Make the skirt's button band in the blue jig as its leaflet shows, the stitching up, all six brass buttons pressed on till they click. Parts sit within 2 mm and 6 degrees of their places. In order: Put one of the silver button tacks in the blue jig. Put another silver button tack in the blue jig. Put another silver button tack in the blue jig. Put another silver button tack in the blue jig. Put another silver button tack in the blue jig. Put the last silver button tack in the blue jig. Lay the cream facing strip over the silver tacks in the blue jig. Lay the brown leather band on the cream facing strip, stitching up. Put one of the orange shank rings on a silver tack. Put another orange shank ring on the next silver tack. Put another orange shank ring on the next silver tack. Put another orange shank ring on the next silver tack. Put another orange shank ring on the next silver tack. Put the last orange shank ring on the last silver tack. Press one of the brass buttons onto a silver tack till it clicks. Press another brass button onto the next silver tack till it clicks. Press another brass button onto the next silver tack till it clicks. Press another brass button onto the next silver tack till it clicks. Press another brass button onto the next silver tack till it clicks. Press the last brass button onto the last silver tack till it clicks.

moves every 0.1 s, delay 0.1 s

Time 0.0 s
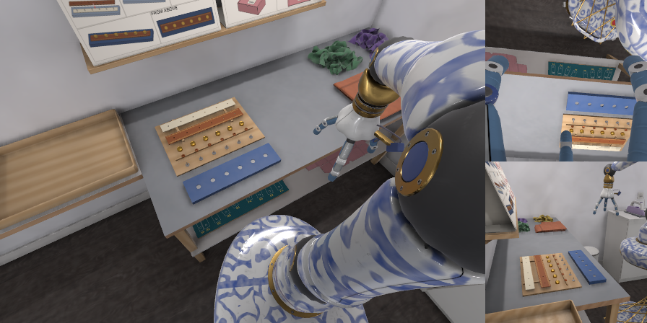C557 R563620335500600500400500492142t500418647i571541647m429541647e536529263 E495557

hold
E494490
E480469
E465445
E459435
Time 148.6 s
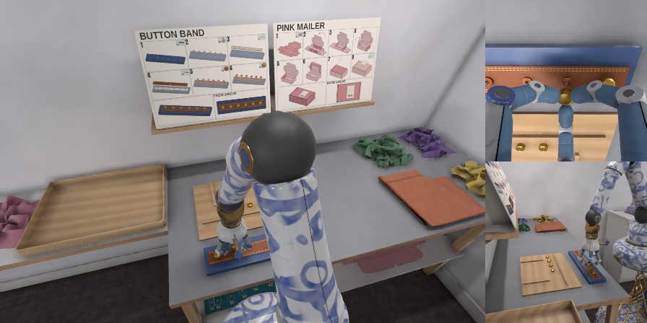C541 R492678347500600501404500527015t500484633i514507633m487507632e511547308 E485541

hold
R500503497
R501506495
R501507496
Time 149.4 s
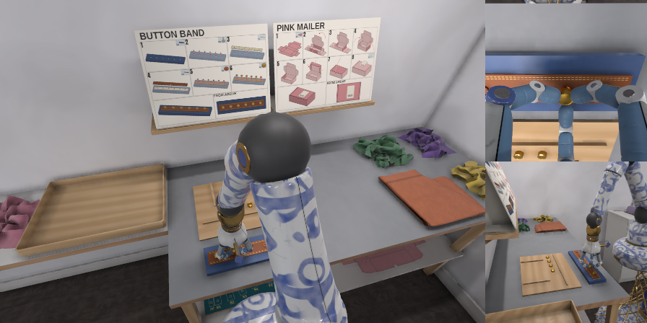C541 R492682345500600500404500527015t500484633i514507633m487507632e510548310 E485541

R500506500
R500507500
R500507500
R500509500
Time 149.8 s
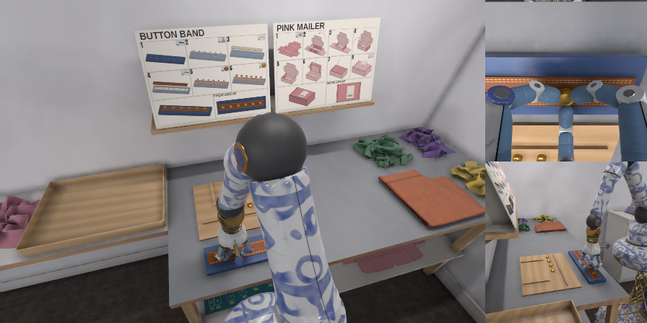C541 R492683345500600500404500527015t500484632i514507632m487507632e510549311 E485541

R500510500
hold
R500508500
R500504500
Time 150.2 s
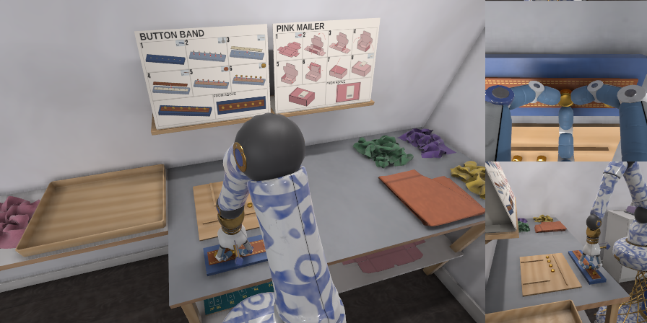C541 R492684346500600501404500527016t500484630i514507630m486508630e509550312 E485541

R500500500
R500500500
hold
hold
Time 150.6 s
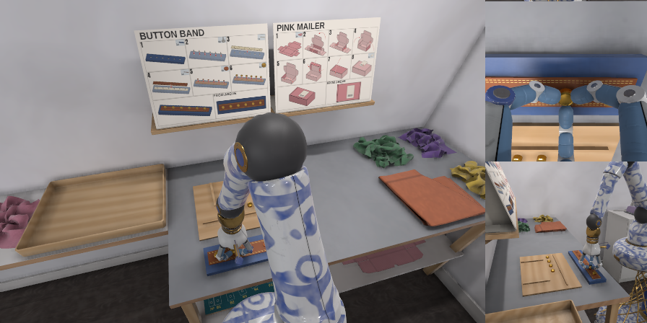C541 R492683345500600500404500527015t500484632i514507632m486508631e510549311 E485541

R500501500t500502499i497499499m502499499
Rt500500499i499500500m501500500
Rt500499500i501500500m499501500
Rt500498500i502501500m498501500
Rt500497500i503502500m497502500
Rt500496500i504502500m497502500
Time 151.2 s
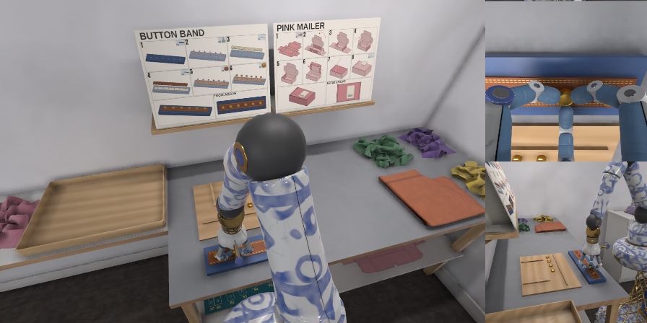C541 R492684345500600500404500527016t500484631i514507631m486508631e510549311 E485541

Rt500495501i503502500m497502500
Rt500495501m498501500
Rt500498501i502501501
Ri501501501m499501501
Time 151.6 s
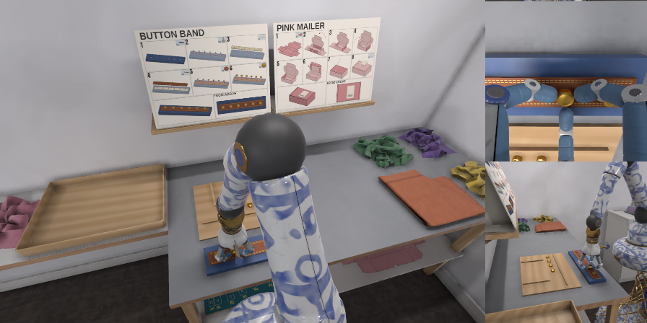C541 R492684345500600500404500527025t500479632i518509631m483510631e510549312 E485541

R500498500i501501501
R500494500m499501501
R500491509
R501491526
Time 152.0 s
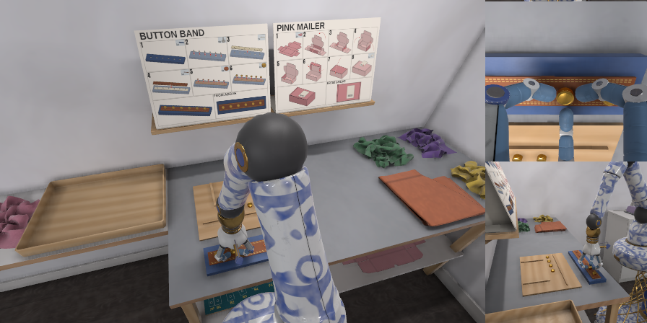C541 R492683345500600500404500527027t500478632i519510632m482511632e510549311 E485541

R502494542e501509515
R502497552
R502499556
R503501558
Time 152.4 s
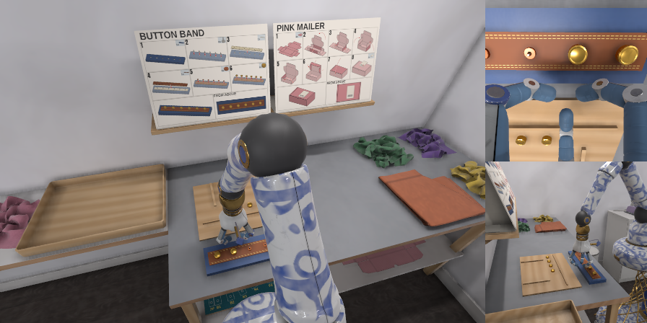C541 R493680361500600500404500527027t500478632i519510632m481511632e511552316 E485541

R503501557
R502501556
R502503547
R501506534
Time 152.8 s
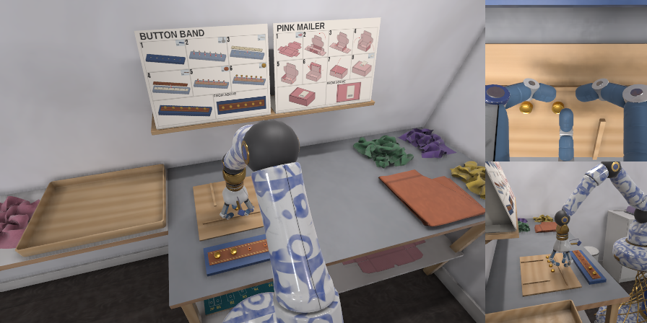C541 R494680385500600499404500527027t500478632i519510632m481511632e512563328 E485541

R501506519
R500503507
hold
hold
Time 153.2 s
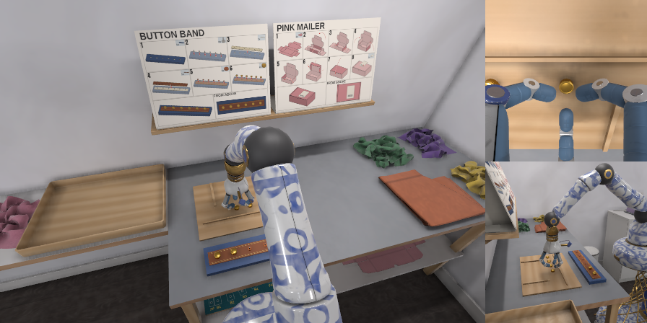C541 R494682394500600499404500527027t500478632i519510632m481511632e512569334 E485541

hold
R500506500
R500512500
R500514500
